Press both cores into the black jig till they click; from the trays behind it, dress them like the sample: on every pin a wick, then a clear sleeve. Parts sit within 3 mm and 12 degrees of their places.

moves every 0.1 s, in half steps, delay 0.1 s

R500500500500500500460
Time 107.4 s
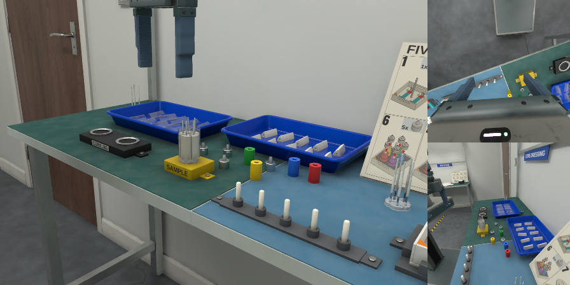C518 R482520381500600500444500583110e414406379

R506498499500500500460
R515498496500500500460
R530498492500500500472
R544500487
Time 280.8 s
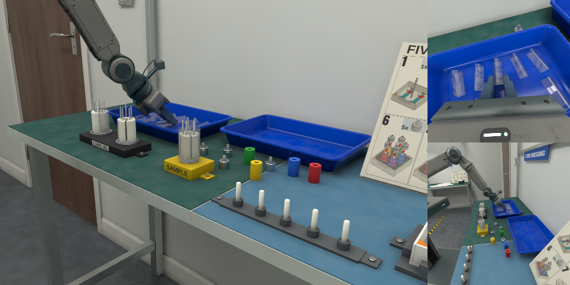C518 R472573516554572543562500421021e404460452

R495440489504510515500
R489418475509522529500
R482404457511532543500
R471398437514544559500e480402439
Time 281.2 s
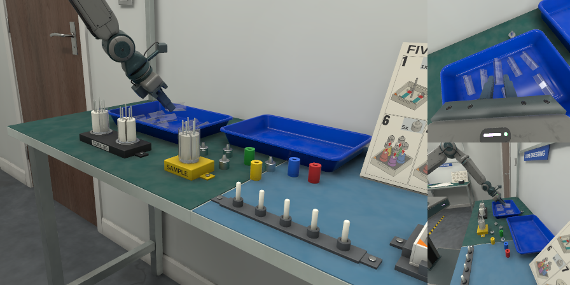C518 R469558511546579540549515414021e401446445

R464404420514554572500e485408432
R460416405515562582500e496418428
R458430398513566584500e508432427
R460444392512568585500
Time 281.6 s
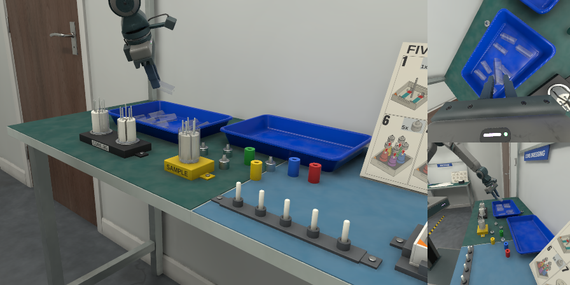C518 R460539490511592538487539409021e400428430

R461454390511568587500
R464466390512564585500
R465476395512558583500
R469490406512550575500
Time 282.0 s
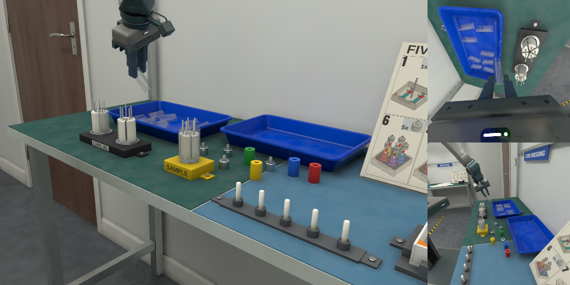C518 R453533471481586548436526428021e407421417

R479498420511542567500
R486508441507532552500
R491514461505522538500
R492516480504512522500
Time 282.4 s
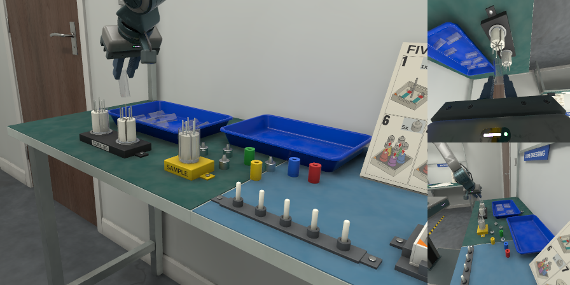C518 R449534458464572560415501448021e417423412

R497514490502504511500
hold
hold
R500500500500500500500
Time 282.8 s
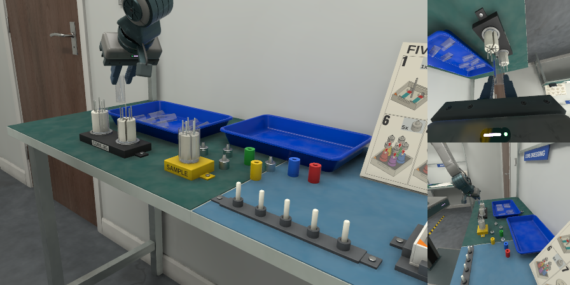C518 R449535457462569561414497449021e419424412

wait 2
R500504500500508500500
R500510500500516500500
R498514499498522499500
R500514500498522499500
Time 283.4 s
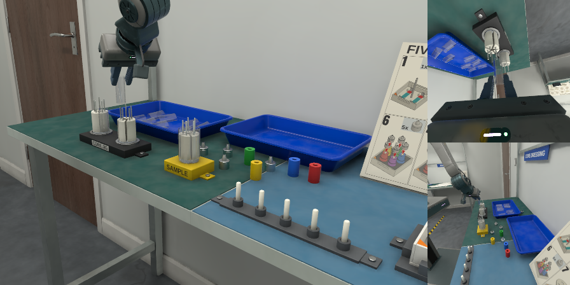C518 R449537457466569564410497456021e419424412

R499516502500518500500
R500518500500512500500
R500524500
R500528500501502498500
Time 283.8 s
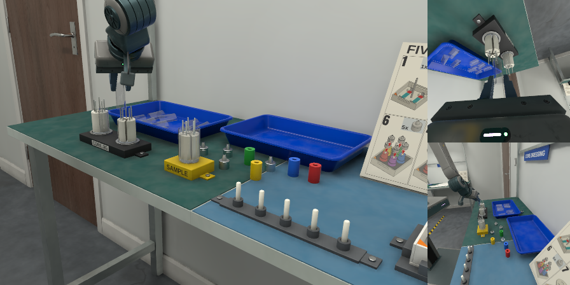C518 R449540457474569567406498466021e419425413

R500526500
R501522498
R500518500
R500518500
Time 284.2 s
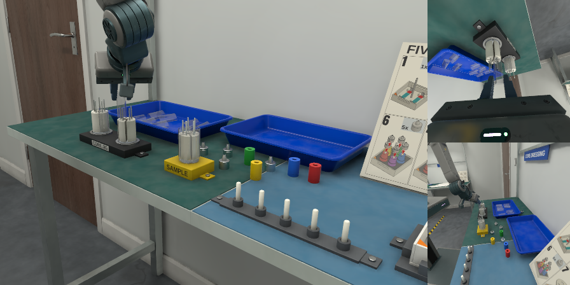C518 R449546457475569568406498466021e423428415

R500514500499490502500
R500510500499480502500
R500508500500474500500
R501506498500474500506
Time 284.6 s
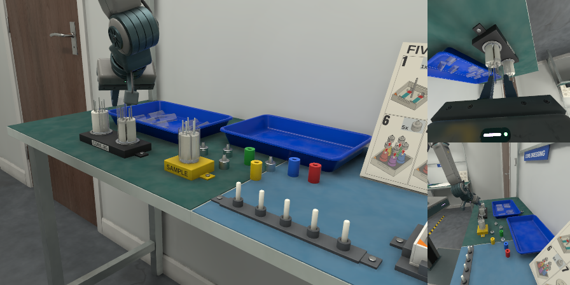C518 R449548457467569564410498456021e425431416

R500504497500484500500
hold
hold
R500500500
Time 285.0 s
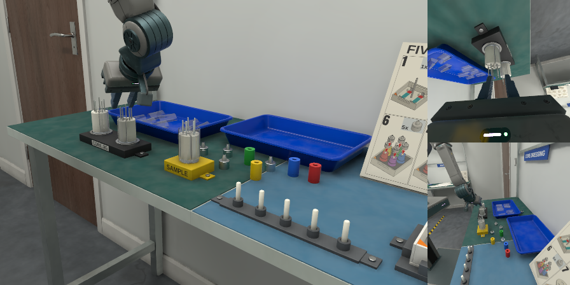C518 R449549457462569561414498450027e427433417

hold
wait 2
R500486500
R502472501500498497500
R507464507505490486500
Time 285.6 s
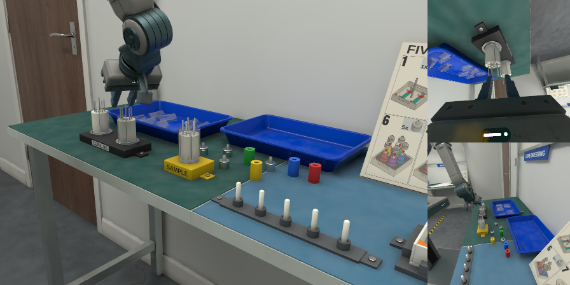C518 R449545457463570561414499449027e425431416

R515466516511482471506
R533474533519468450500
R548484547522456432500e479490505
R559494558520448421500
